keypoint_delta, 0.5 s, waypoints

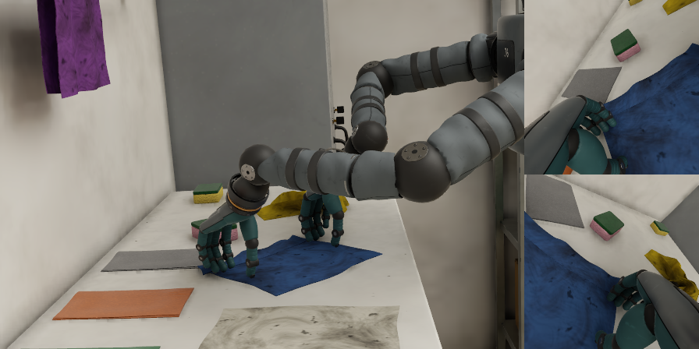R 86 383 1283, -5 100 -3, -66 -1 76, 46, tips 15 16 124, 21 77 125, 4 77 125, -13 78 122, -27 80 109. L -71 382 1145, 3 100 5, 66 2 -75, 45, tips 15 -17 124, 21 -77 125, 4 -77 125, -13 -78 122, -28 -80 109. Camera 401, -2 19 98, 100 8 0

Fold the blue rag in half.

R501506499499499501499499501t500500500i500499500m500500500r500500500l500500499 L501505501502500496496500503t500500500i500500500m500501500r500499500l500500500
